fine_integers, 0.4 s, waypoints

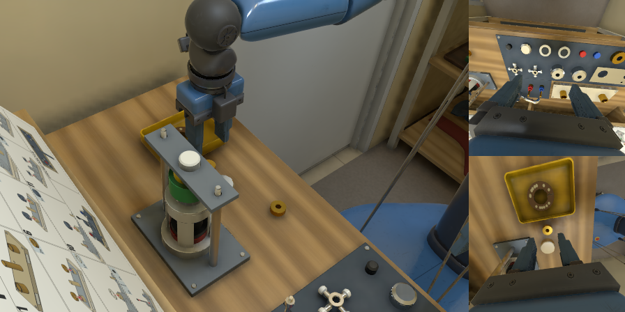R 589 -217 81, 0 0 -100, -100 -10 0, 44. L 467 221 185, 28 0 -96, 0 100 0, 94. Base. Camera 916 297 703, -41 -54 -73, -84 54 6
58880,-21743,8140,23254,-21097,-24,4392,46669,22100,18466,35,28622,4,9400,0,0,0

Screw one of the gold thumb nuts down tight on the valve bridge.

58766,-21850,1524,23247,-21106,59,4392,46692,22119,18440,36,28625,6,9400,-6,-6,0
